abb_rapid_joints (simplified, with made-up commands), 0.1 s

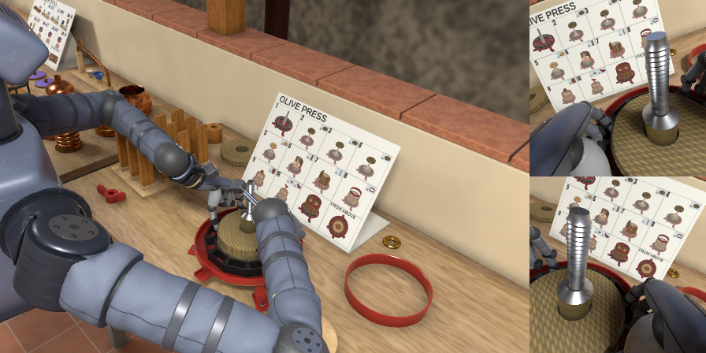R joints 66 52 -78 116 54 -53 63, 512 -106 107, -9 32 -94, 97 23 -2, 41, tips 9 10 124, 12 88 125, 6 45 64, -10 43 56, -22 41 51. L joints 70 32 -88 122 31 -85 112, 483 20 107, 7 -32 -94, -97 -25 2, 44, tips 9 -7 124, 12 -87 125, 6 -45 63, -10 -42 56, -22 -42 51. Torso joints 623. Base. Camera 4 -737 833, 50 66 -56, 81 -58 4
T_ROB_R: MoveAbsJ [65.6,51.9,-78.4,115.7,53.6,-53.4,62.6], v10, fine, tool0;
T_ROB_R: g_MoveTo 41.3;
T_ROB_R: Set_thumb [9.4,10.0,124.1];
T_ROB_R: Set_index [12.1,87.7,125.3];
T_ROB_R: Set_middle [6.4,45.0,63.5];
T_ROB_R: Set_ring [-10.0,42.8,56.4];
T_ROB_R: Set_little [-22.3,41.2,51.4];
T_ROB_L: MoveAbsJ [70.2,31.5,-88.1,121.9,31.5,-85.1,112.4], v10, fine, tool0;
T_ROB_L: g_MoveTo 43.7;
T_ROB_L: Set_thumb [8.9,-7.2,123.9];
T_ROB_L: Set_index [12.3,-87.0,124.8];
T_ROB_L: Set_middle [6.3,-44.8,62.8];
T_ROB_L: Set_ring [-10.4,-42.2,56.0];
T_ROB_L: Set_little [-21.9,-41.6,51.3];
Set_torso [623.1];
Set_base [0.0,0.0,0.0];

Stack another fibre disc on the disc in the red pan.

T_ROB_R: MoveAbsJ [65.6,51.9,-78.5,115.7,54.3,-52.7,61.9], v50, fine, tool0;
T_ROB_R: g_MoveTo 26.6;
T_ROB_R: Set_thumb [15.2,15.7,124.2];
T_ROB_R: Set_index [15.1,80.2,125.3];
T_ROB_R: Set_middle [6.4,44.5,64.0];
T_ROB_R: Set_ring [-10.1,42.7,57.2];
T_ROB_R: Set_little [-22.0,41.2,51.3];
T_ROB_L: MoveAbsJ [70.1,31.8,-88.0,122.2,31.3,-84.4,112.2], v40, fine, tool0;
T_ROB_L: g_MoveTo 28.9;
T_ROB_L: Set_thumb [15.0,-14.5,124.5];
T_ROB_L: Set_index [15.3,-78.5,125.5];
T_ROB_L: Set_middle [6.3,-44.8,63.7];
T_ROB_L: Set_ring [-10.6,-42.4,55.6];
T_ROB_L: Set_little [-21.2,-40.8,51.5];
Set_base [-0.1,0.0,0.0];
